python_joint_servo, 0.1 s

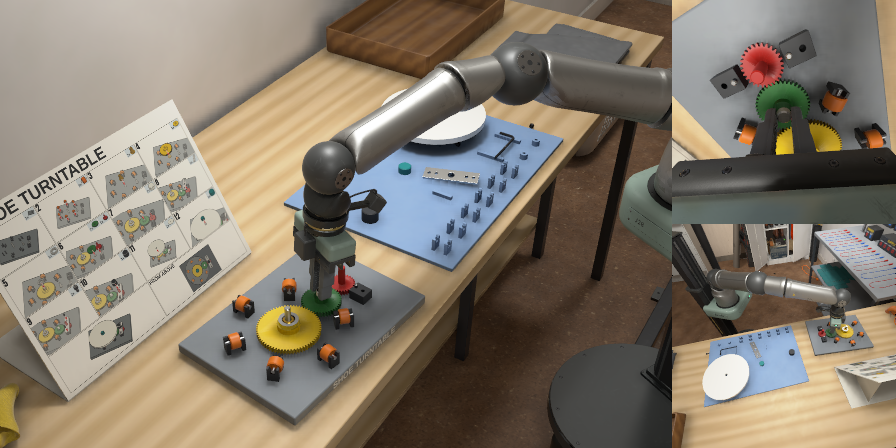R joints 27 70 52 47 -49 74 7, 756 -113 59, 8 1 -100, -3 100 0, 15. Torso joints 465. Base. Camera 1254 827 1003, -39 -69 -61, -87 50 -1
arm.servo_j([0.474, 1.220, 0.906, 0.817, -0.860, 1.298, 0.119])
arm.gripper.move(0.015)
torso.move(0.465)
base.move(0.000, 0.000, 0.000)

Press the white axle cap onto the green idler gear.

arm.servo_j([0.474, 1.225, 0.902, 0.821, -0.861, 1.288, 0.120])
arm.gripper.move(0.000)
